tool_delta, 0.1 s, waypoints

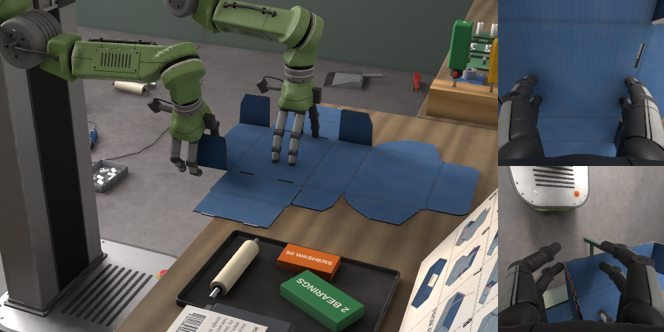R -101 651 1294, 8 92 39, 38 -39 84, 59, tips 18 -37 147, 18 37 146, -18 37 147, -18 -37 147. L 108 644 1337, 1 100 0, 40 0 92, 126, tips 18 74 147, 18 -75 146, -18 -74 147, -18 74 147. Base. Camera 1409, 0 46 89, 100 -1 0

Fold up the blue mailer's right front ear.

R500520486500500500501i500500500m500500500r500500500 L502501514497501499492t499490503i500514504m500507502r500495502 B500500500
